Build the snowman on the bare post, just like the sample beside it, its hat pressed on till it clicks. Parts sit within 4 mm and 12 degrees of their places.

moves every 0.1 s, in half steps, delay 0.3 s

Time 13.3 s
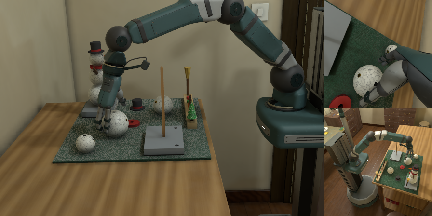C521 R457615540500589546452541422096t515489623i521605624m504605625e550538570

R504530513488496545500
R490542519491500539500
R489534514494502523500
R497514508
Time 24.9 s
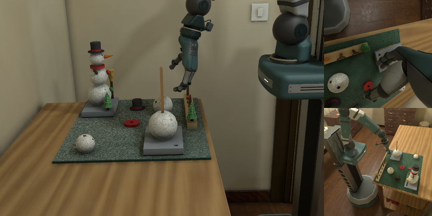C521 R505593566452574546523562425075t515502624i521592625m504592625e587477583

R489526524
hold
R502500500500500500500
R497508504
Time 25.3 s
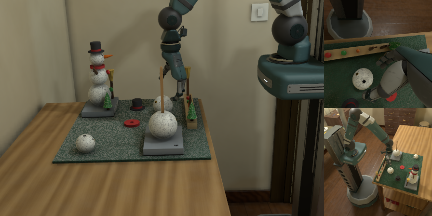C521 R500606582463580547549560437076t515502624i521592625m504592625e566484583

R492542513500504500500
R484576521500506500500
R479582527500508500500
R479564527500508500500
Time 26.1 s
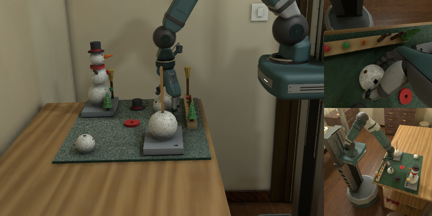C521 R496622588466580549546560435076t515502624i521592625m504593625e552492584

Rt500505500i500494500m500495500
hold
Rt500505500i500494500m500495500
Rt500505500i500494500m500495500
Rt500505500i500494500m500495500
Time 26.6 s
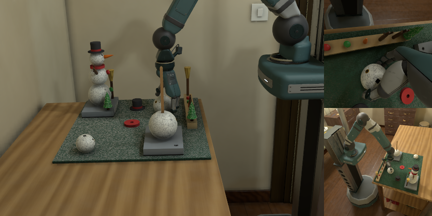C521 R496622588466580549546560435071t515504624i521589625m504590625e551493584

Rt499500500i500499500m500495500
Rm499500500
Rt500505500i500497500m500499500
Rt501508500i500496500
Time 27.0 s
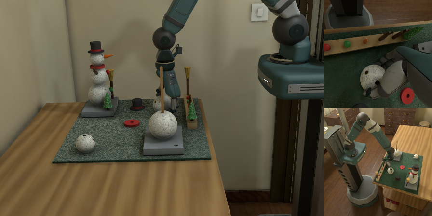C521 R496622588466580549546560435063t515507624i521584625m504584626e551493584

Rt501507500
Ri500496500m500498499
hold
hold
R497488495500522500500m500498500
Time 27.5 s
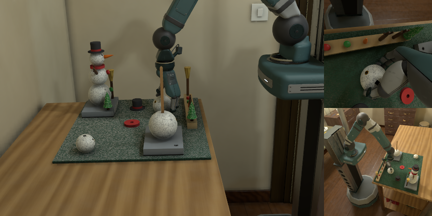C521 R496622588466580549546560435062t515508624i521584625m504585626e551493584

R491478492500546500500
R490482490500560500500
R487494492500562500500
R487500492500564500500
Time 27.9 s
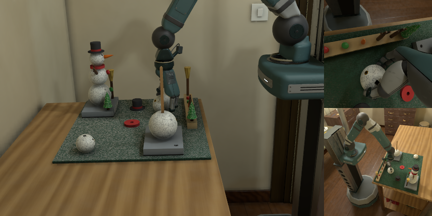C521 R496621588471580552539560430062t515507624i521584625m504585625e551493584

R487500492500566500500
R489500492500566500500
R489500494500564500500
R487500495500564502500
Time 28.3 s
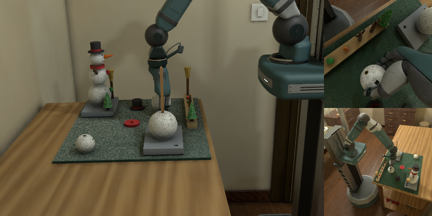C521 R494619587496580560505560420062t515507624i521584625m504585625e550494584

R489500496500566502500
R491500496500566500500
R491500496500564500500
R489500496500564500500
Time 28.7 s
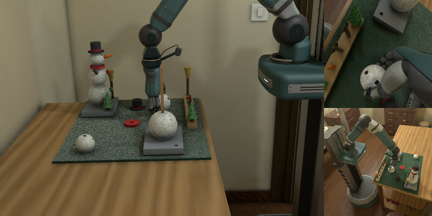C521 R493619585523580555469560426062t515507624i521584625m504585625e547496584

R491500496500566500500
R490498498500566500500
R492498499500564502500
R494500499500564502500
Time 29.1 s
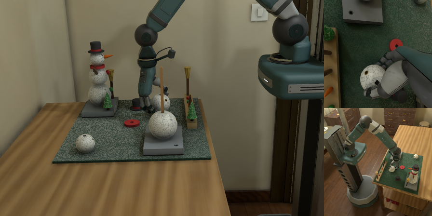C521 R492619583546580539439560448062t515507624i521584625m504585625e546498585

R494500499500566500500
R494500499500566500500
R494500499500564500500
R496500499500564500500
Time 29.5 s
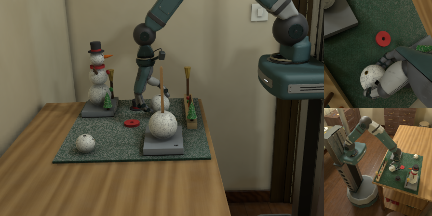C521 R491619582558580514422560481062t515507624i521584625m504585625e545498586

R496502499500564500500
R496512499500552500500
R498520500500534500500
R498516498500518500500
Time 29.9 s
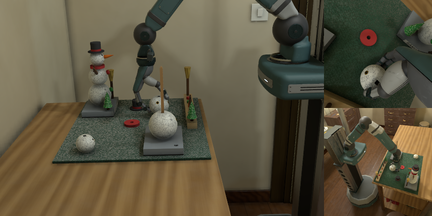C521 R489619581559580487422560517062t515507624i521584625m504585625e545498587

hold
R500500500
hold
hold
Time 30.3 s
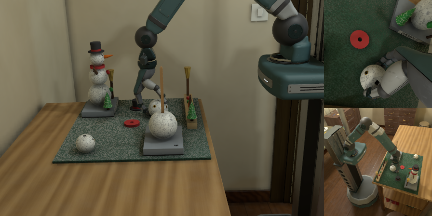C521 R489622580554580474428560534062t515507624i521584625m504585625e544499588

hold
Rt500503500i500498500m500499500
Rt499500500i500499500m500499500
Rt500498500i500502500m500502500
Rt500496500i500505500m500505500
Rt500492500i500510500m500509500
Rt500494500i500508500m500507500
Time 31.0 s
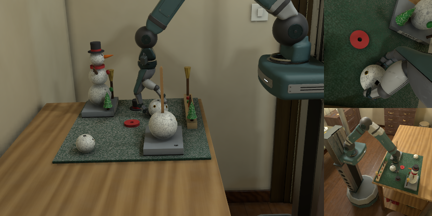C521 R489622580554580474428560534063t515506624i521584625m504585625e544499588

Rt500497500i500504500
hold
Ri500502500
hold
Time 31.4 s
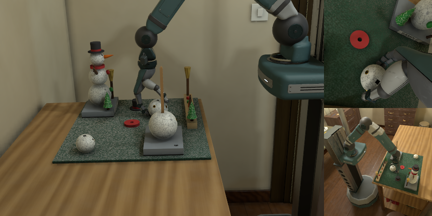C521 R489622580554580474428560534078t515500624i521592626m504593625e544499588

hold
R490480500500480512500t500496500i500507499m500504500
R481462503502460523500i500508499
R488464498503450527500t500497500i500505500
R501480492505450527500i500500501
R508492487507450528500i500498500
R510494488509450528500i500498500
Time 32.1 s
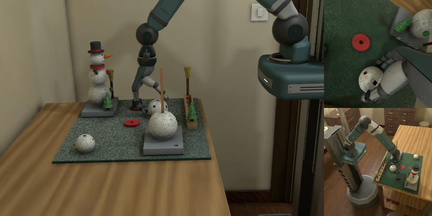C521 R487619581551584482419554524085t515497624i521598625m504596625e547496588

R512494488511452527500
R512496488513452527500
R514500488515452527500
R516502491517454528500
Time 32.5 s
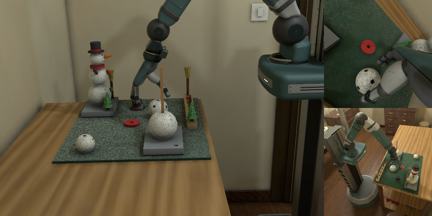C521 R487616580536593502407536495086t515496624i521597625m504597625e554491586

R516506491519454528500
R518508491521456530500
R518508491521456530500
R518512493523458529500
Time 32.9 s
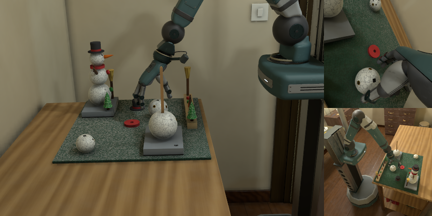C521 R489616578513597521408520466086t515496624i521597625m504597625e559488585

R510530502525462529500
R502544511525466529500
R498536510517480519500
hold
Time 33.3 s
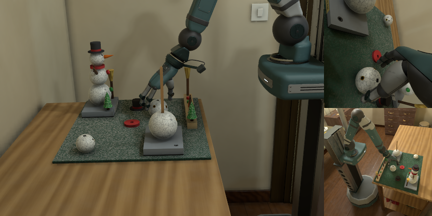C521 R491617577484592535420509441086t515496624i521597625m504597625e561487584

R500500502502498502500
hold
R500500500500500500500
hold
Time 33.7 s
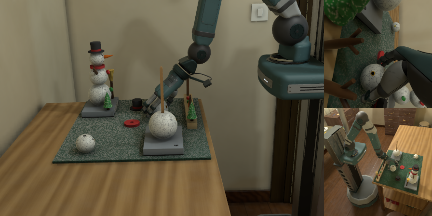C521 R491624579466584542429506430086t515496624i521597625m504597625e554491583

R504500501
hold
R504500501
hold
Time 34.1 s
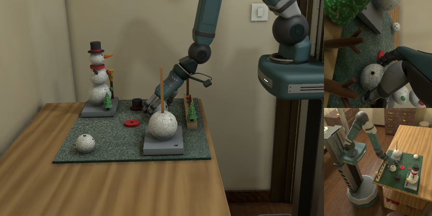C521 R491623579465584542429506430086t515496624i521597625m504597625e554491583

R500500500
hold
hold
hold
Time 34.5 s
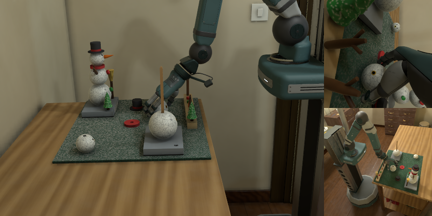C521 R492623579465584542429506430086t515496624i521597625m504597625e554491583

Rt500505500i500495500m500495500
hold
Rt500505500i500495500m500495500
Rt500505500i500495500m500495500
Rt500505500i500495500m500495500
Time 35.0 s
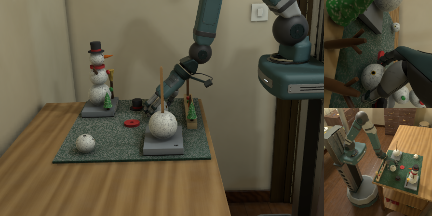C521 R491623579465584542429506430081t515499624i521595625m504595625e554491583

Rt500505500i500495500m500495500
Rt500504500i500495500m500495500
Rt500504500i500495500m500495500
Rt500504500i500495500m500495500
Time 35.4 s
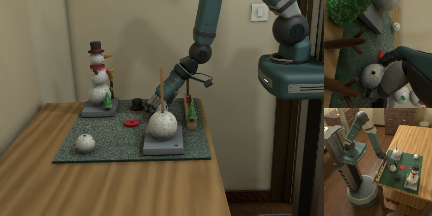C521 R491623579465584542429506430069t515505624i521589625m504589625e554491583

Rt500503500i500498500m500499500
Rt500509500i500495500m500498500
Rt500516499i500492499m500497499
Rt501517499i500490500m500495499
Rt501517499i499489500m500493499
Rt501517499i499488499
hold
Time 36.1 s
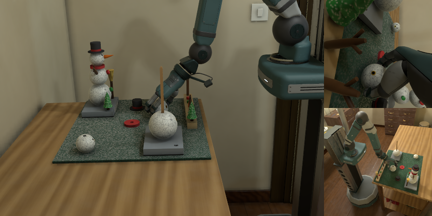C521 R491623579465584542429506430062t515508624i521584625m504585625e554491583

Ri500489499
R501470494500498500500
R501420482500496500500
R502380466500492500500
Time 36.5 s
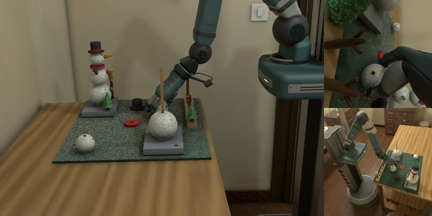C521 R491623579465584542429506430061t515508624i521583625m504584625e554491583

R502368454500488502500
R502372445500486502500
R501372441500486502500
R503374438500484500500
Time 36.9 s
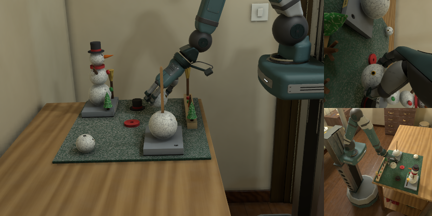C521 R491610576464584541431506428061t515508624i522583625m504584625e567483583

R506378432500484500500
R507390418500480500500
R510408400500476500500
R512428382500472498500
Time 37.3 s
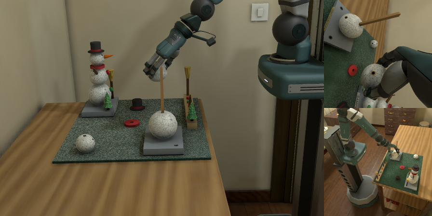C521 R492584564459583537439505421061t515508624i522583625m504584625e591476586

R514446370500472498500
R512472378500474498500
R512500403500480498500
R509512439498488500500
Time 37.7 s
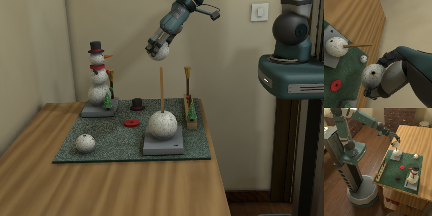C521 R494564545454583530453506412061t515508624i522583625m504584625e600476588

R505510471498494500500
hold
R501502496
hold
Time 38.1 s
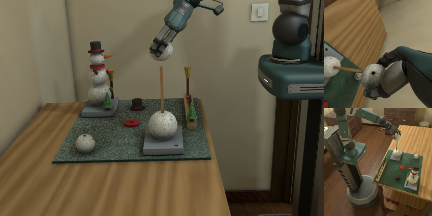C521 R496561526451584524466506406061t515508624i522583625m504584625e596476585

R500508498
R498518498498502500500
R498528500498502498500
R498534500
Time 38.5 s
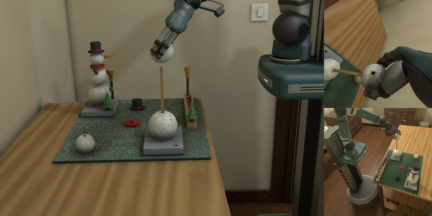C521 R496562525451584523467506406061t515508624i522583625m504584625e595476584

R500546500
R500562500
R500578500
R500586500
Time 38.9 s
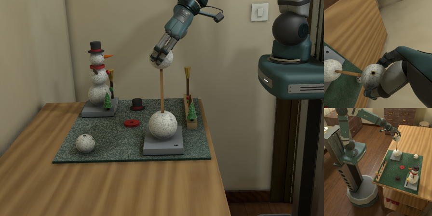C521 R496567525452584523466506406061t515508624i522583625m504584625e593476583

R502590500
R500590500
R502580500
R500560498
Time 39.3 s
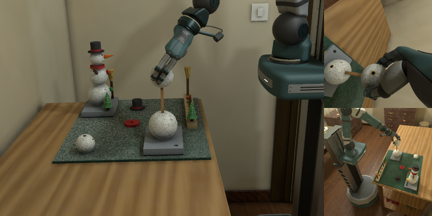C521 R496581525452584523466506406061t515508624i522583625m504584625e586478578

R502536498
hold
R500502500
R500502500
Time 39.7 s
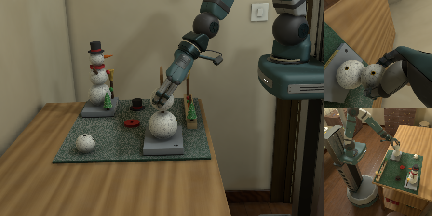C521 R496597525452584523466506406061t515508624i522583625m504584625e576482571

hold
Rt501509500i499495500m500497500
Rt501500500i500499500m500499500
Rt500498500i500502500m500502500
Rt500496500i500504500m500504500
Rt500491500i500512500m500511500
Rt501490500i500512500m500511500
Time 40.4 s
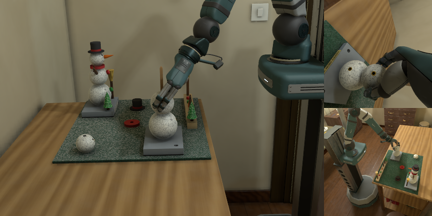C521 R496599525451584523466506406062t514507624i521584625m504584625e574483571

Rt501494500i500508500
Rt501499500i500502500m500503500
hold
Rt500501500
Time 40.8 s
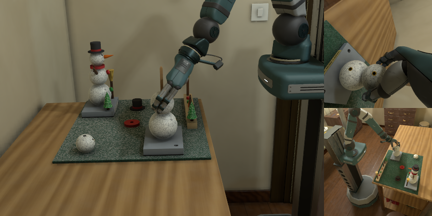C521 R496600525452584523466506406081t514498624i521594626m504594626e574483570

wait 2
R518468493500496500500t500505500i500496500m500495500
R528436489498496500500
R508408501488512498500t500505500i500496500m500495500
R473406524479532492500t500504500i500496500m500495500
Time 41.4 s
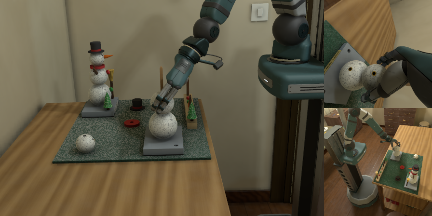C521 R496599524452584523466506406084t515497624i521597626m504597626e574483571

R439428554477544490500t500504500i500496500m500495500
R427460578480548486500i500496500
R426510590483550483500t500508500i500495500
R432552593484552479500t500501500i500498500
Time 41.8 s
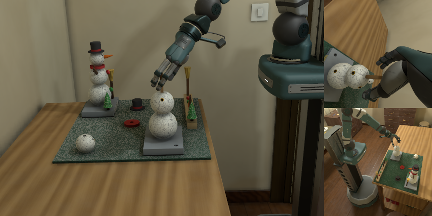C521 R495582526457588520455498411072t515504625i521591626m504590626e585478578

R439584588482552478500
R446596582479554482500
R451604576477554483500
R454606575474554485500
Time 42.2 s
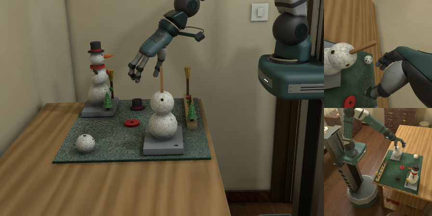C521 R482586543477595520426496433064t515508625i521586626m504587626e579479579

R454608573474554487500
R459602568476552487500
R473568546485534493500
R490530523
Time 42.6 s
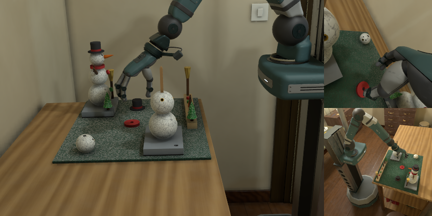C521 R473606557495599509406498466066t515507625i521587626m504587626e561487579

hold
hold
R500502502500500500500
hold
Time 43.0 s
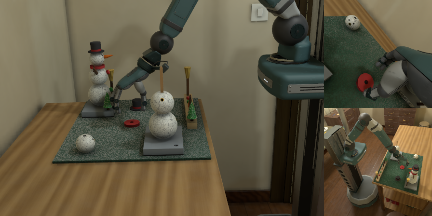C521 R468617564500600500401500485066t515507625i521587626m504587626e549495580

R502516500
R500542500
R500558500
R500552500
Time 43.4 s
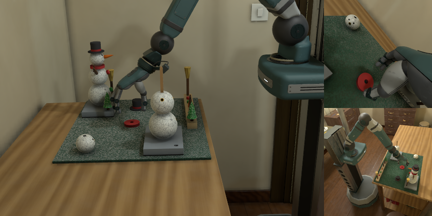C521 R468618564500600500401500485066t515507625i521587626m504587626e549495580

R500534500
hold
R500504500
hold
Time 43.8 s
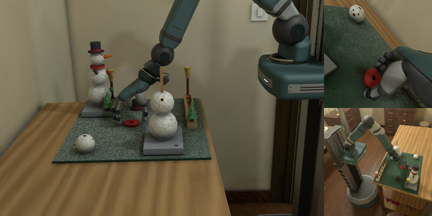C521 R469628564500600500401500485066t515507625i521587626m504587626e544500580

hold
Rt500504500i500495500m500495500
hold
Rt500504500
Rt500504500i500495500m500495500
Rt500504500i500495500m500495500
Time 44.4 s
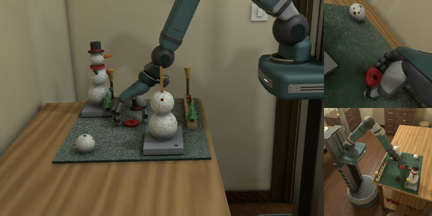C521 R468629564500600500401499485065t515507624i521586626m504587625e542501579

Rt500504500i500495500m500495500
Rt500504500i500495500m500495500
Rt500504500i500495500m500495500
Rt500504500i500494500m500495500
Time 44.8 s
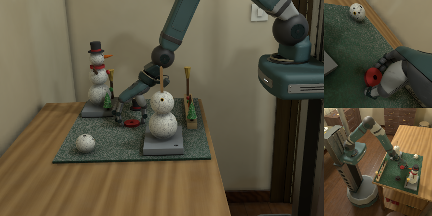C521 R468629564500600500401500485056t515510624i521580626m504582625e542501579

Rt500505500i500494500m500495500
Rt500500499i500494500m500498500
Rt500503499i500497499
Rt500507499i500495498m500498499
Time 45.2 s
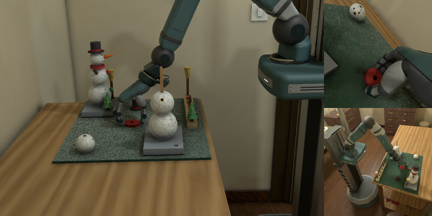C521 R468629564500600500401499485048t515513625i521576626m504576625e542501579

Rt501512499i500493498m500497499
hold
Rt501512499m500496499
Ri499493499
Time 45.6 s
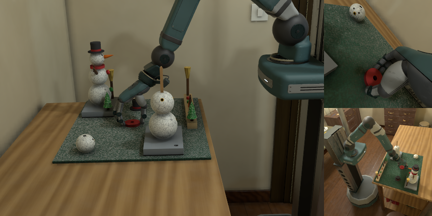C521 R468629564499600500401499485047t515513624i521574625m504575625e542501579

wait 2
R505448495500498500500
R511394486500496500500
R519364475500494502500
R524366470500494500500
R523368466500494500500
